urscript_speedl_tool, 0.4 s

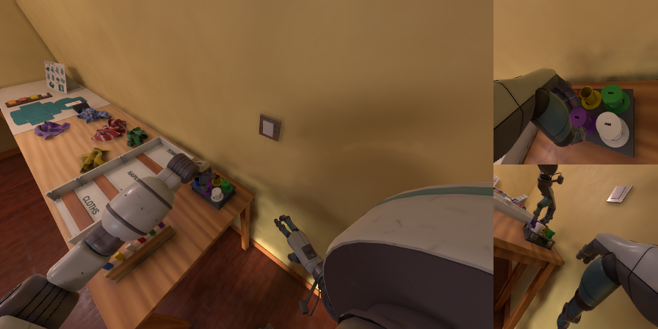R 152 669 261, -21 82 54, -30 -58 76, 119, tips 21 -14 152, 30 130 154, 6 130 154. L -198 630 516, 0 100 1, 1 1 -100, 47, tips 21 -24 153, 34 -91 155, 9 -91 155. Camera 741, 0 70 71, 100 0 0

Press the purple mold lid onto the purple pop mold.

speedl(in_tool([0.000, 0.000, 0.000, 0.00, 0.00, 0.00]), a=5) # right
rq_move(0) # right
set_thumb([0.000, 0.000, 0.000]) # right
set_index([0.000, 0.000, 0.000]) # right
set_middle([0.000, 0.000, 0.000]) # right
speedl(in_tool([-0.003, 0.007, -0.017, -0.02, 0.01, 0.00]), a=5) # left
rq_move(207) # left
set_thumb([0.000, -0.030, 0.001]) # left
set_index([0.000, 0.036, 0.000]) # left
set_middle([0.001, 0.034, 0.000]) # left
